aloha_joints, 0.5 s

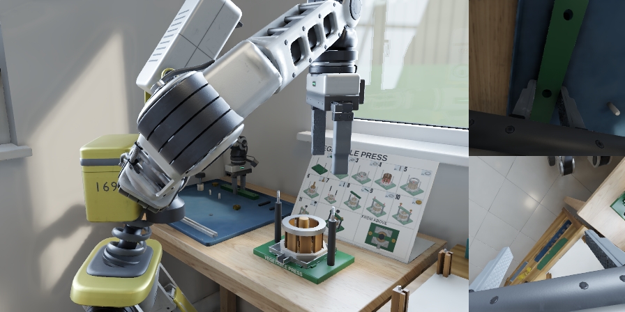R joints 147 62 -107 104 -55 115 -134, 330 -301 404, 0 0 -100, 0 100 0, 110. L joints 78 87 -115 42 -61 66 -103, 238 736 18, 1 0 -100, -78 -62 0, 32. Torso joints 348. Base. Camera 173 -864 535, 3 97 -22, 100 -3 -2
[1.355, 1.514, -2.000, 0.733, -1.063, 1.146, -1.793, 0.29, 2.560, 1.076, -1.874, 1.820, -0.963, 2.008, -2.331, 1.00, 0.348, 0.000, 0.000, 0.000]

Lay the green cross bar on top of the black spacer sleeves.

[1.485, 1.691, -1.832, 1.108, -1.397, 1.264, -1.514, 0.19, 2.560, 1.078, -1.875, 1.821, -0.963, 2.008, -2.332, 1.00, 0.348, 0.000, 0.000, 0.000]
